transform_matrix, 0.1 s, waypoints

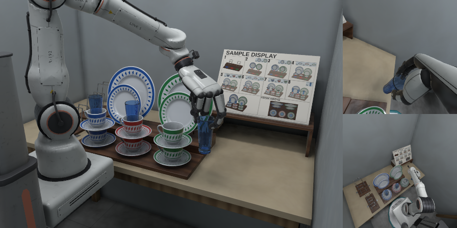R 358 -375 984, 0 -2 -100, -30 -96 2, 49, tips 21 30 177, 34 100 178, 8 101 178, -14 60 80, -31 59 72. Base. Camera -562 -669 1367, 85 39 -35, 42 -91 1
matrix: 0.955 -0.295 0.003 0.358 -0.295 -0.955 -0.017 -0.375 0.008 0.016 -1.000 0.984; gripper: 0.049; thumb: 0.021 0.030 0.177; index: 0.034 0.100 0.178; middle: 0.008 0.101 0.178; ring: -0.014 0.060 0.080; little: -0.031 0.059 0.072
base: 0.000 0.000 0.000

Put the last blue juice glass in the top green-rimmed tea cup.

matrix: 0.937 -0.350 0.006 0.373 -0.350 -0.937 -0.004 -0.312 0.007 0.002 -1.000 1.054; gripper: 0.034; thumb: 0.023 0.044 0.173; index: 0.033 0.092 0.176; middle: 0.008 0.095 0.175; ring: -0.015 0.060 0.079; little: -0.030 0.059 0.072
